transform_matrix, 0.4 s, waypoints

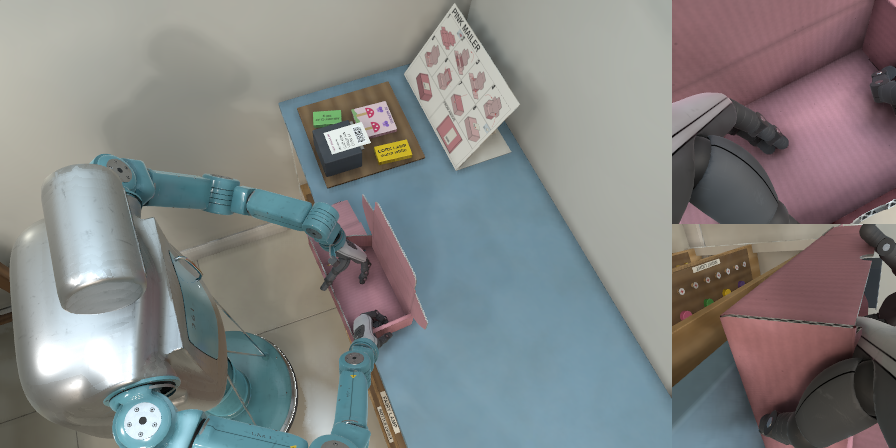R 511 -126 22, 67 -2 -75, -5 100 -7, 7, tips 13 35 124, 21 56 124, 4 57 124. L 461 20 44, -37 -38 -84, -90 -5 42, 96, tips 16 16 122, 21 -96 126, 5 -102 125. Base. Camera 329 -442 1354, 11 43 -90, 94 -33 -4
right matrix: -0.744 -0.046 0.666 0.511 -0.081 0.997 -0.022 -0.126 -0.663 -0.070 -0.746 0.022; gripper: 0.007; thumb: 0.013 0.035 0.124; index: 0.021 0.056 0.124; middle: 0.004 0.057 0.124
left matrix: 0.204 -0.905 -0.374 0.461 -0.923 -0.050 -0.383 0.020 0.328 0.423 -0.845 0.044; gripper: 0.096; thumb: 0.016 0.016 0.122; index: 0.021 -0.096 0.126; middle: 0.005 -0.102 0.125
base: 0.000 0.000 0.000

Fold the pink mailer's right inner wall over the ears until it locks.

right matrix: -0.734 -0.056 0.677 0.513 -0.008 0.997 0.073 -0.129 -0.679 0.048 -0.732 0.011; gripper: 0.000; thumb: 0.016 0.044 0.122; index: 0.021 0.054 0.123; middle: 0.004 0.056 0.124
left matrix: 0.211 -0.901 -0.379 0.461 -0.924 -0.057 -0.379 0.021 0.320 0.430 -0.844 0.035; gripper: 0.084; thumb: 0.015 0.000 0.126; index: 0.021 -0.097 0.127; middle: 0.005 -0.101 0.126
